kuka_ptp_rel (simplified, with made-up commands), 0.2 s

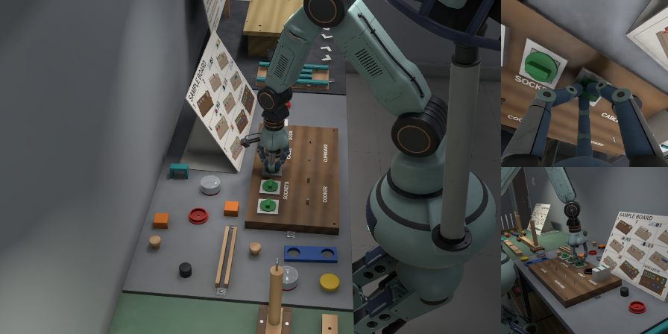R joints 23 29 125 11 18 57, 338 -159 808, 0 0 -100, 0 -100 0, 8, tips 0 -11 146, 11 6 146, -11 5 146. Torso joints 258. Base. Camera 263 1241 1982, 8 -76 -64, -99 -10 0

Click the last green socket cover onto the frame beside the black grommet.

PTP_REL {A1 0.01, A2 -0.17, A3 0.06, A4 -0.04, A5 0.09, A6 0.54}
GRIP(8.2)
SET_thumb({thumb_x 0.0, thumb_y -11.1, thumb_z 5.0})
SET_index({index_x 13.1, index_y 7.1, index_z 7.1})
SET_middle({middle_x -13.1, middle_y 8.1, middle_z 7.1})
